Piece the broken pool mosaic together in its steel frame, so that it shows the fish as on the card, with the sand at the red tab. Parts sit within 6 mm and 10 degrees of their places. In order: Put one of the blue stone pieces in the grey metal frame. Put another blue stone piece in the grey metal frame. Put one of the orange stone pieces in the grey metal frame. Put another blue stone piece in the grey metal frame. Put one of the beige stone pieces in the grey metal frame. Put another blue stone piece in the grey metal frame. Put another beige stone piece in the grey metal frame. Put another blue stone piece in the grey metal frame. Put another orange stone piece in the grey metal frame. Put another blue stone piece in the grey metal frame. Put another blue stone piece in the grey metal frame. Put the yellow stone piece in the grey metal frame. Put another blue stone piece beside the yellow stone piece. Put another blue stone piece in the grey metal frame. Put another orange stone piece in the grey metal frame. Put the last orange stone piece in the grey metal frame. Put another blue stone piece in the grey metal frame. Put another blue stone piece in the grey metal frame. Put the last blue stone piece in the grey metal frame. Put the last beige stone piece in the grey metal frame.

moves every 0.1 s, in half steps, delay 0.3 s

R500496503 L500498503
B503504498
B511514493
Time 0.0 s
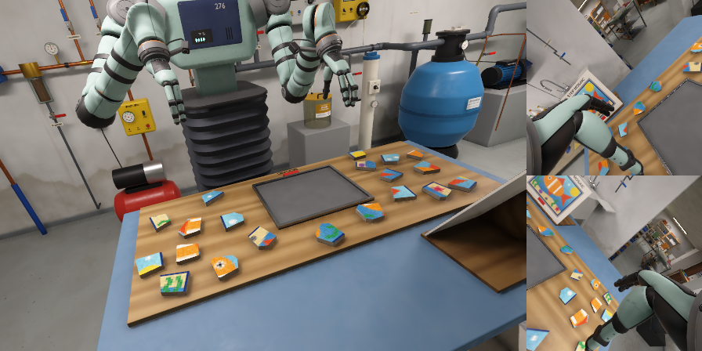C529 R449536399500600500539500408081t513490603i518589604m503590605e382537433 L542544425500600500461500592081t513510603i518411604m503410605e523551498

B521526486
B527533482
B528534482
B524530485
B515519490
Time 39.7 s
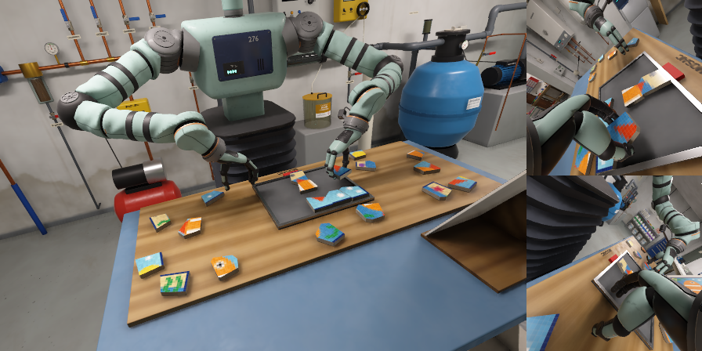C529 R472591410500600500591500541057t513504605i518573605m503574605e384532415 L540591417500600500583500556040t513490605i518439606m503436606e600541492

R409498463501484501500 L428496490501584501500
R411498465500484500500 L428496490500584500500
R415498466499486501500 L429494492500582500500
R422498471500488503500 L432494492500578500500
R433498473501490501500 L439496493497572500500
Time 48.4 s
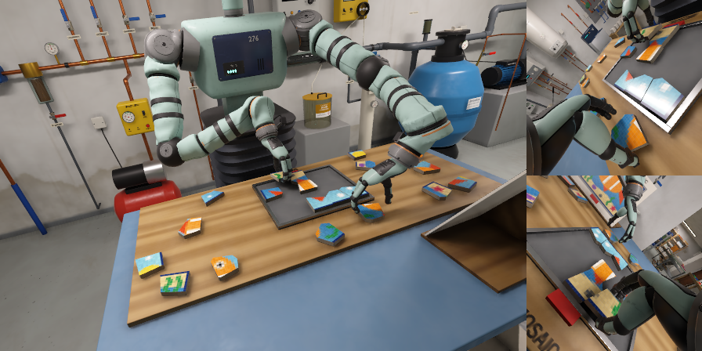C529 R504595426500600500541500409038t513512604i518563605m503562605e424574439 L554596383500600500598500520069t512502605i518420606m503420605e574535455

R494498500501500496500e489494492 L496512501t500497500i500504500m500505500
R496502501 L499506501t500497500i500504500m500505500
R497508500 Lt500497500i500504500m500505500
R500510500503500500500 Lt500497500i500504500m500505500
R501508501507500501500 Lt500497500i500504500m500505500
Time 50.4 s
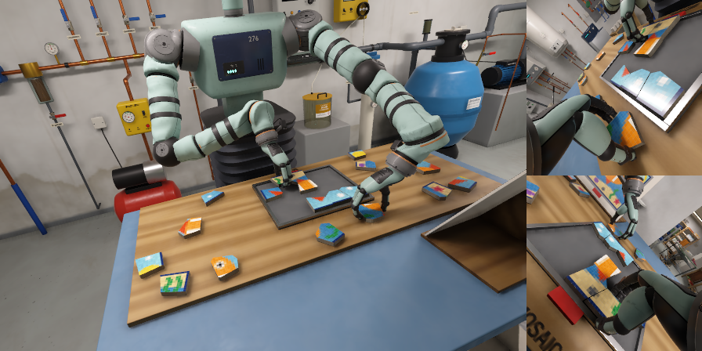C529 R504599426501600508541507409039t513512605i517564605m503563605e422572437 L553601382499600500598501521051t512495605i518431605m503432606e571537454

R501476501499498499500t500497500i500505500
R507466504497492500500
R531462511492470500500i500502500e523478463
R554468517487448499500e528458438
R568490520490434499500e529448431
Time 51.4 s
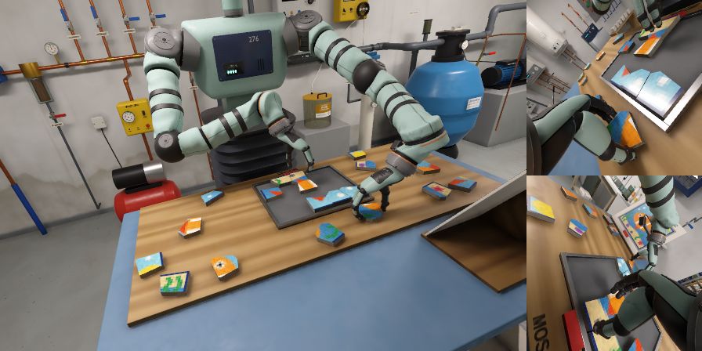C529 R519593430499600500579500439051t513507605i517570605m503571605e431563424 L553601382499600500598501521051t513495605i518431605m503432606e572538454

R499504501
R499506501500500500500
R499506501
R499504501
hold
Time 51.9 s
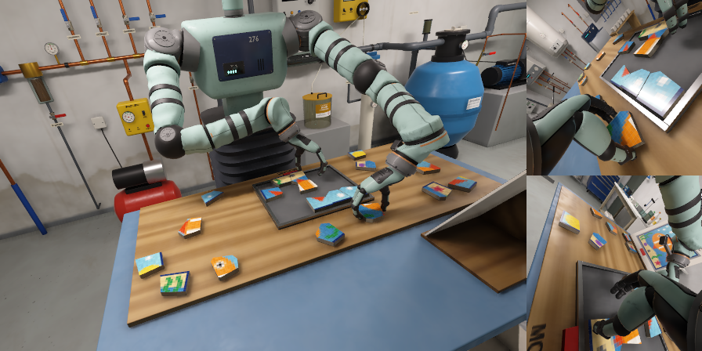C529 R525596431500600500590500457051t513507605i518570605m503571605e433559421 L553601382499600500598501521051t513495605i518431605m503432606e572538454

Rt500501500
R499494501
R499490501
R499482501
R499480501 Lt499494500m500502499
R499486501
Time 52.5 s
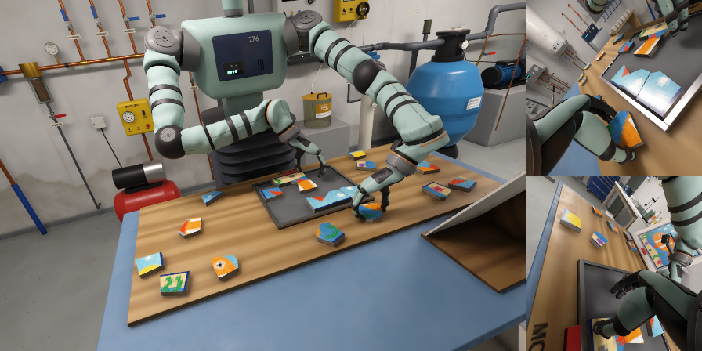C529 R525597431500600500590500457051t513507604i518570605m503571605e433559421 L553601382499600500598501521051t513495605i518431605m503432606e572538454

hold
hold
hold
hold
R492492497500502500500t500495500i500506500m500505500
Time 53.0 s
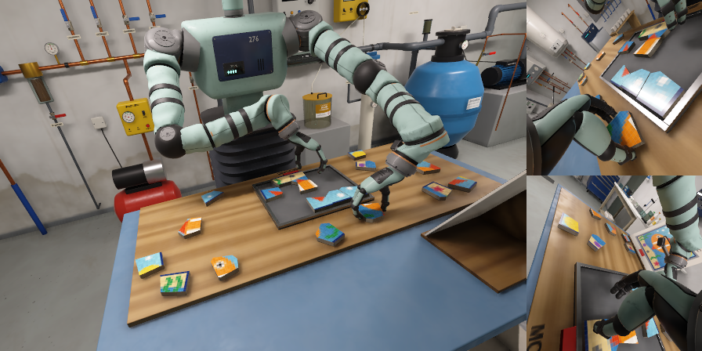C529 R525594431500600500590500457050t513508605i518570605m503571605e433559420 L554601382499600500598501521051t513495605i518431605m503432605e572538454

R482486490500506500500t500489500i500512500m500511500 L497494503
R466484480500510500500t500488500m500512500 L496490504
R450486473500514500500i500508500 L496484504
R433490462500520500500e439494493 L496472504500502500500
R419494451500526500500e424490495 L494462506500504500500
R406498444499530501500e412490500 L483458514500514500500
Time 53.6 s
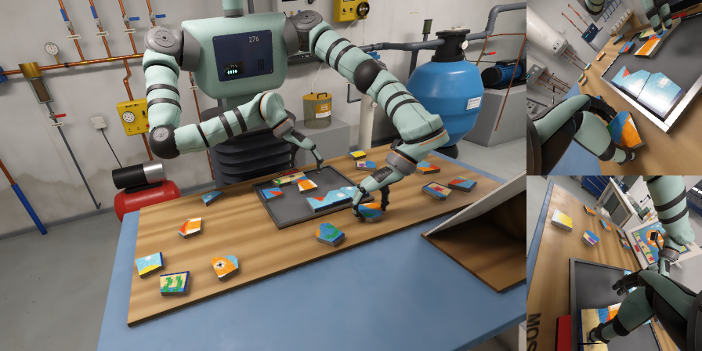C529 R520591428500600500587500451072t513497605i518581605m503582606e430558419 L553600383499600500598501521051t512495605i518431605m503432605e572538455

R399498439499532501500e407486506 L469460523500528500500
R397498439500532500500e407480509 L453474535500544500500
R397500439500532500500 L438490545500560500500e483496486
R397500437500532503500 L427496554500570500500
R397498437500532503500 L422496558500574500500
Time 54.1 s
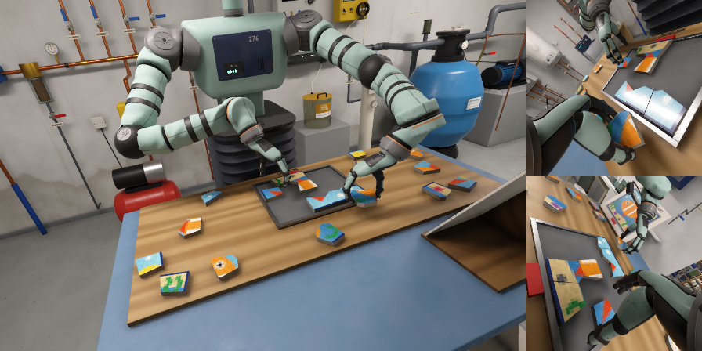C529 R496590413500600500571500430076t513495605i518584605m503584605e408556419 L549591386500600499600500505051t512495605i518431605m503432605e576535456

R398498438499532501500 L421498560503576500500
R399498439499532501500 L421496560503578500500
R406498444499530501500 L422496558501578501500
R415498449499528501500 L424498557501574501500
R431510459500522500500e466470514 L432508551500566500500
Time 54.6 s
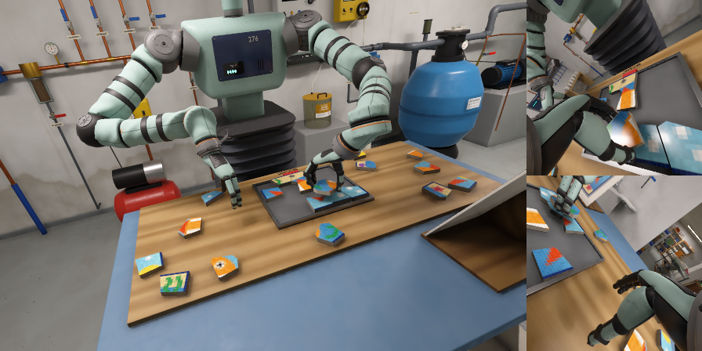C529 R467591395500600500547500412076t513495605i518584605m503584605e383547425 L528591401500600500581500441051t512495605i518431605m503432605e571536453

R448520468500516500500 L446516543500554500500
R465518479499512501500 L463514531501538499500
R480512489499508501500 L477510520501522499500
R492506497 L490506510501510501500
hold
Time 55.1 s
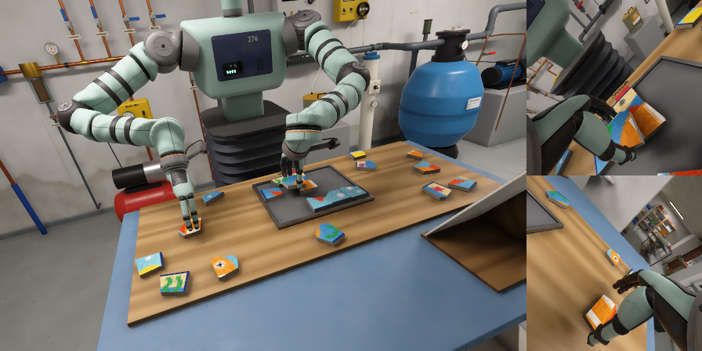C529 R447594383500600501527501404076t513495605i518584605m503584605e371538430 L510593414500600500532500405051t512495605i518431605m503432605e559537448

Lt501495500
hold
hold
hold
hold
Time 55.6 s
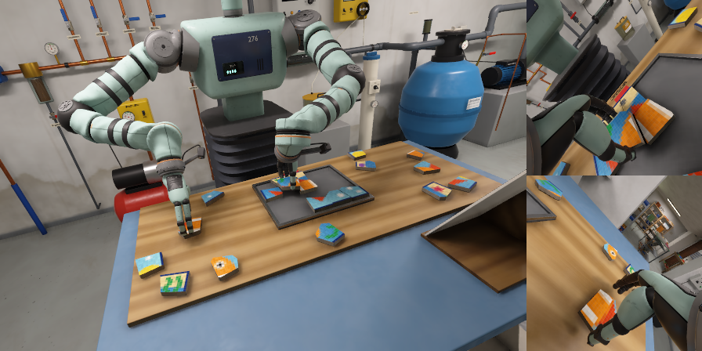C529 R445596382500600500525500403076t513495605i518584605m503584605e370539431 L508595415500600501525501403051t512495605i518431605m503432605e555538447

hold
L503498503
R504496501 L504498501
hold
L503496503
R501496504
hold
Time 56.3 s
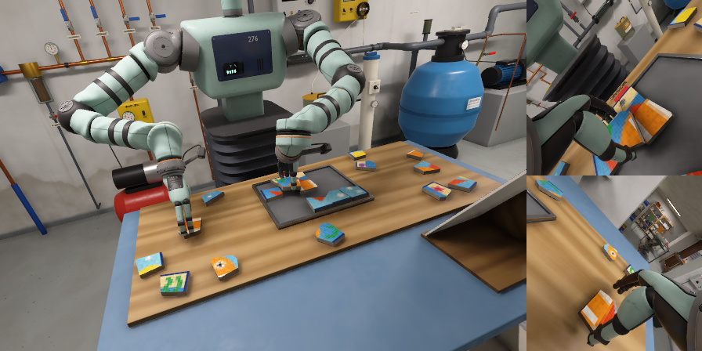C529 R445596382500600500525500403076t513495605i518584605m503584605e370539431 L508595415500600501525501403051t513495605i518431605m503432605e555538447

R500498503t500503500i500497500m501498500 L500496503499500501500
R500510503t500505500i500495500m501496500 L500496503496500507500
R499520504m500496500 L503496503494502514500
R500518503t500504500i500496500m500495500 L503494503493502518500
R501512504t500504500i500496500m500495500 L501496504494500517500
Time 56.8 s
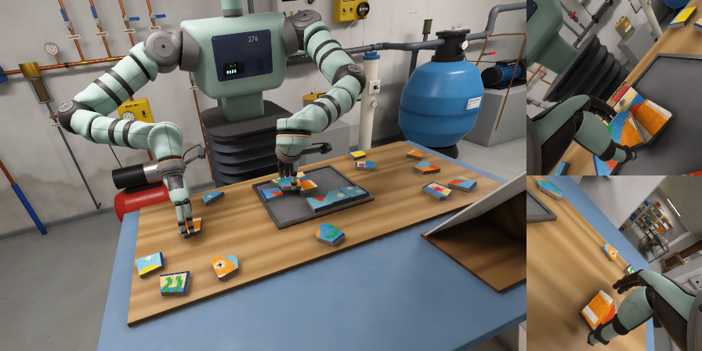C529 R445596382500600500525500403073t513497605i518582606m503583605e370539431 L508595415499600500525500403051t513495605i518431605m503432605e556539448

R500506503t500505500i500496500m500495500 L501502504497500511500
R500502503i500496500m500495500 L500506503
Rt500499500i500496500m500495500 L503504503
Rt500499500i500496500m500500499 L504502504
Ri500496500m500501500 L507500504
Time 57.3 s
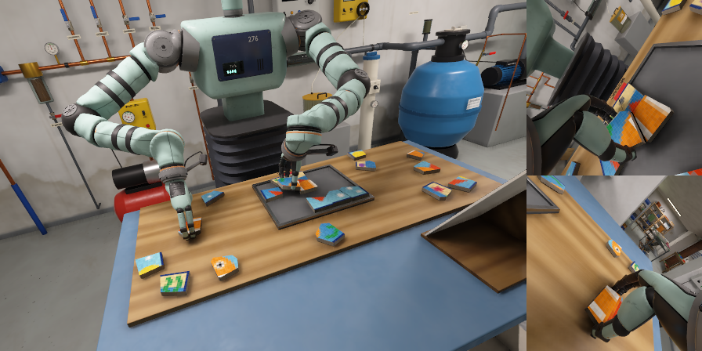C529 R445601382500600500525500403060t513503605i517575605m504576605e371541432 L508595416485599496524499403051t513495605i518431605m503432605e560542451

Ri500499500m500501500 L510498504501500499500
Rt500505500i500498500m500498500 L506500503510502493500
Rt500507500i500497500m500497500 L499504499520502489500
Rm500497500 L494504494525502486500
Ri500496500m500497500 L494504494524502484500
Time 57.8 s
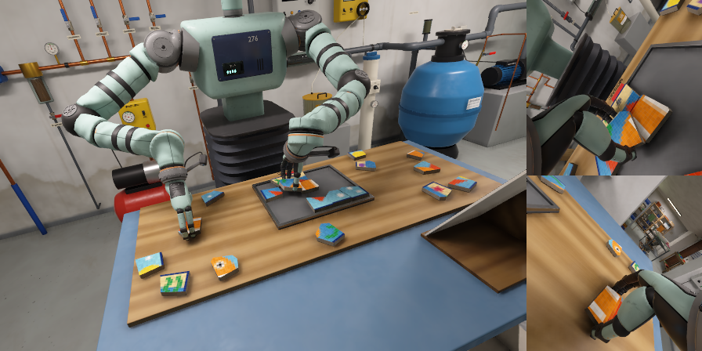C529 R445601382500600500525500403060t513502605i517572605m504576605e371542432 L510596416487599497524501403051t513495605i518431605m503432605e560543452

L496500499516500490500
L497498500507500496500
hold
hold
hold
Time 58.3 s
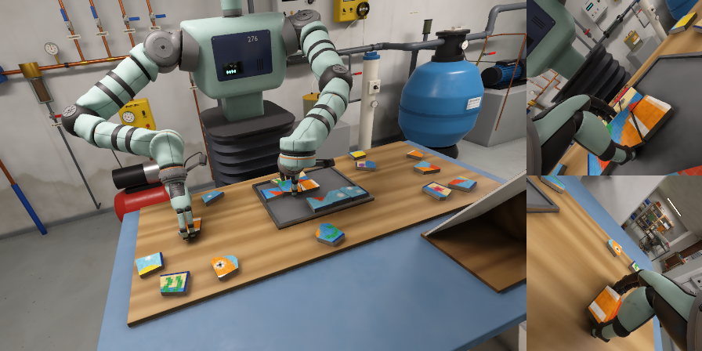C529 R445601382500600500525500403058t513503604i518572605m504575605e371542432 L509598415497598517524517404051t513495605i518431605m503432605e546538445

R503496503 Lt500497500i500502500m500501500
Lt500501500i500501500m500501500
R503492503 Li500499500m500499500
R503484503 Lt500502500i500498500m500498500
R503472503 L501492504t500502500i500497500m500497500
R506464503500496500500 L501484504t500503500i500496500m500496500
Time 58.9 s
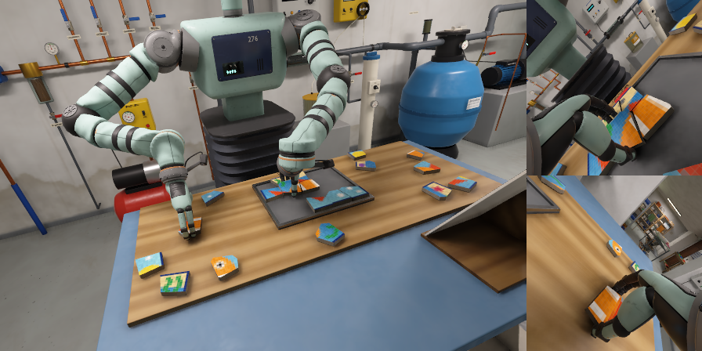C529 R445601382500600500525500403058t513503604i518572605m504575605e371542432 L509598415498598518524518404052t513496604i518431605m503432605e544537445

R521458507500486500500 L501474504t500508500i500490500m500489500
R541458513499476501500 L509468506499498499500t500506500i500491500
R564472521500460500500 L523470511496490499500t500503500m500492500
R586488527500446500500 L541478521492480497500
R606496532500436500500 L565488534487468496500
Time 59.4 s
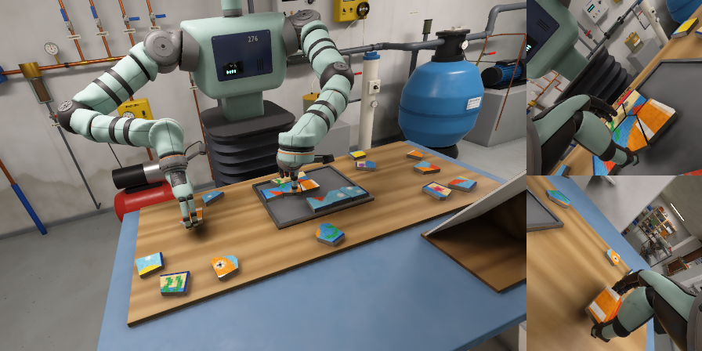C529 R448593383500600500532500405058t513503604i518572605m504575605e371539430 L509594415498599517524517404066t513502605i518423606m503424605e547536444

R617496538501426499500 L585494542486458494500
R622494539501424499500 L598498546486452497500
R623496538500424497500 L603498549486450497500
R623496538500422497500 L606498552492448497500
R622494539501422499500 L606498549500446500500
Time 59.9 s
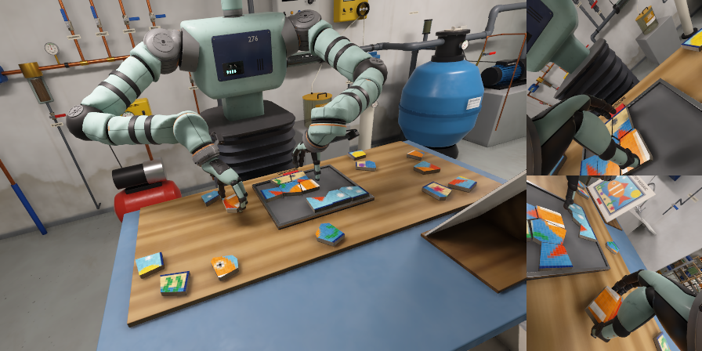C529 R475591391499600500579501439058t513503604i518572605m504575605e383541420 L525591422499600505550505414072t513503605i518419606m503419605e572537454

R620496538501424499500 L605498548501448501500
R612498535500428497500 L601502546501450501500
R596506531500440497500 L589512541503456500500
R576514525499452499500 L574520534501464499500
R551514517499466499500 L548518525500476500500
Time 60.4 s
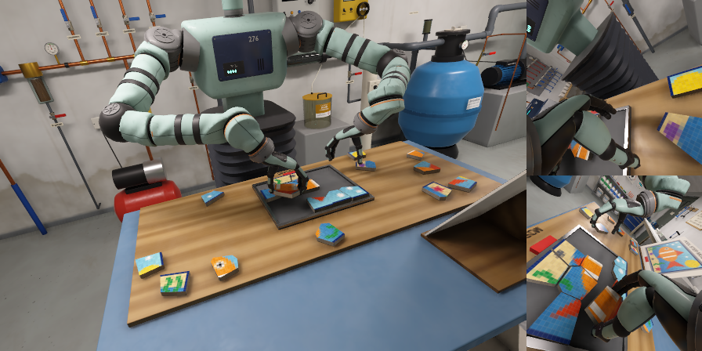C529 R509591400499600500600501507058t513503604i518572605m504575605e411539407 L555591435500600499586500449072t513503605i518419606m503419605e599536484

R528510511501480499500 L527512515500486500500
R510504504 L509506506501492499500
R499500501499498499500
hold
R499498501 L499496501
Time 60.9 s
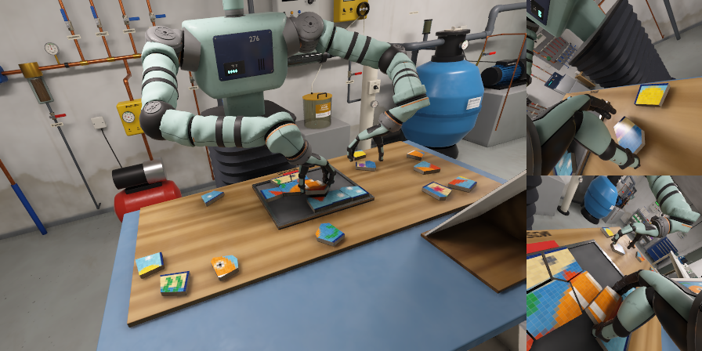C529 R525595405500600501591500541058t513503604i518572605m504575605e434541407 L570596442499600500596501473072t513503605i518419606m503419605e605534501

hold
hold
hold
hold
hold
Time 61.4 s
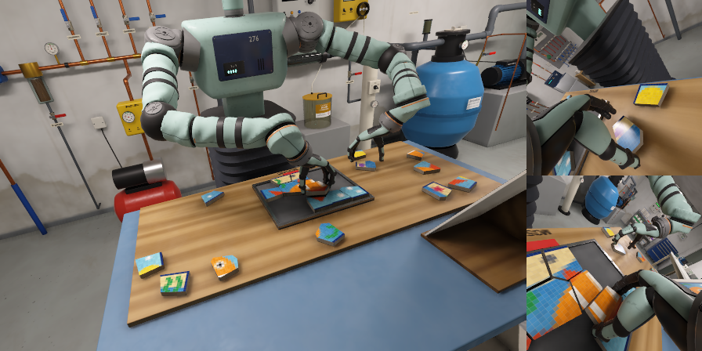C529 R525595405500600500591500541058t513503604i518572605m504575605e435541408 L570596442500600500596500474072t513503605i518419606m503419605e605534501

R496496501
R493496501 L494496500
hold
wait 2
R499496501507500507500 L494510500t500496500i500504500m500505500
R500496500513500513500 L493522499497500500500t500495500
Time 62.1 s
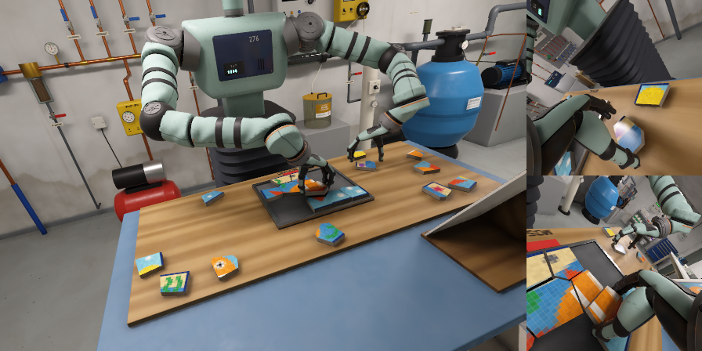C529 R525595405500600500591500541058t513503604i518572605m504575605e434541408 L570596442500600500596500473072t513503605i518419606m503419605e605534501

R501496501516500516500 L494520500i500504500m500505500
R503496503514500514500 L496514501t500496500i500504500m500505500
R499500501509500508500 L499506501t500496500i500504500m500505500
R497506500 L497500500t500496500i500504500m500505500
R497506500 L496498501t500496500i500504500m500505500
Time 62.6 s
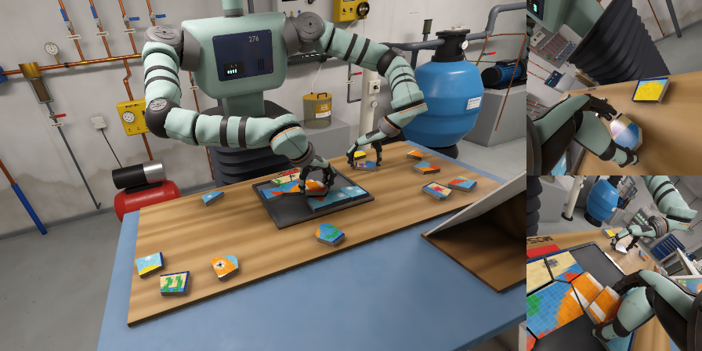C529 R525595405492599508591504542058t513503604i518572605m504575605e439539408 L569600441499600499596500473063t513499605i518423606m503423605e604537501

R500502500 Lt500501500i500504500m500502500
R503498500 Li500504500m500499500
R501496499499500499500 Lt500499500i499500500m500501500
R497500500497502486500 Lt500493500i500501500m500502500
R493502501496502470500 Lt500492500i500502500
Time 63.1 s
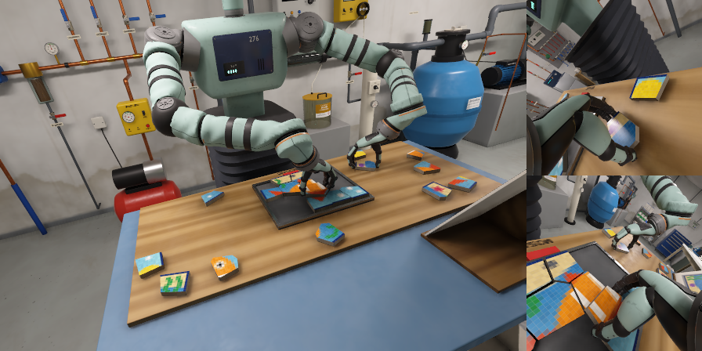C529 R525597405488599512591506542058t513503604i518572605m504575605e442540408 L569601441500600499596500473055t513496605i518428606m503428605e604538501

R487502501496502465500 Lt500494500
R486504500496502467500 Li500503500m500503500
R489502500497500477500
R492500500497500489500
hold
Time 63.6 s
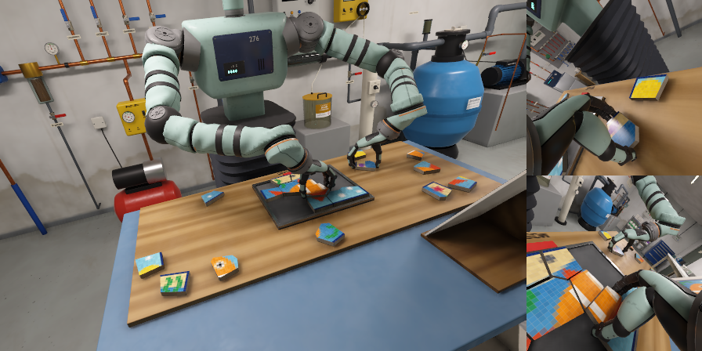C529 R525598405506599509591491541058t513503604i518572605m504575605e434545410 L569601441500600499596500473055t513495604i518428606m503428605e604538501

hold
R499498501501500499500
hold
hold
Rt500504501i500497500
